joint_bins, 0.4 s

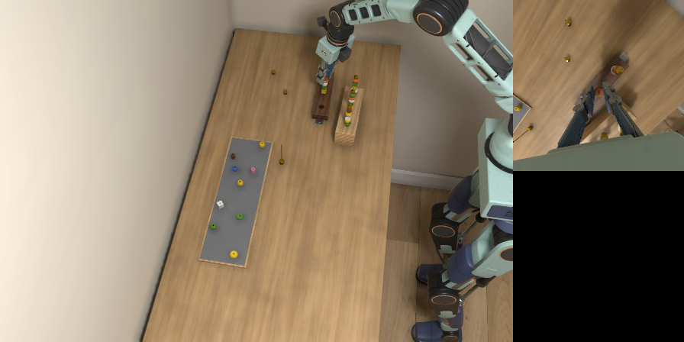R joints 12 45 -25 91 27 38 -12, 549 -295 101, 15 -11 -98, -59 -81 0, 20. Torso joints 439. Base. Camera 483 1000 1468, 13 -55 -83, -98 -18 -3

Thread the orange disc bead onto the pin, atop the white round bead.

128 129 127 128 130 127 127 35 129 128 128 128
